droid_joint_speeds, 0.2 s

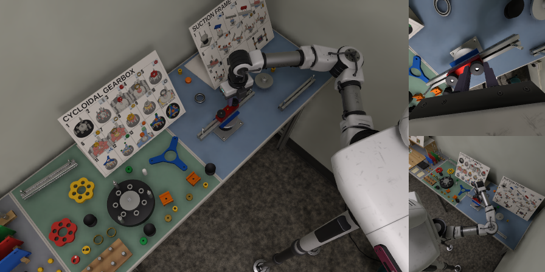R joints 32 93 -83 109 -85 96 -107, 673 183 150, 0 -1 -100, 9 -100 1, 30. Torso joints 680. Base. Camera 79 569 1227, 41 -19 -89, -39 -92 1

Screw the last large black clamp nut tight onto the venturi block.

[0.03, 0.06, -0.03, 0.02, 0.04, -0.09, 2.10, 1.00, -0.002, 0.000, 0.000, 0.00]
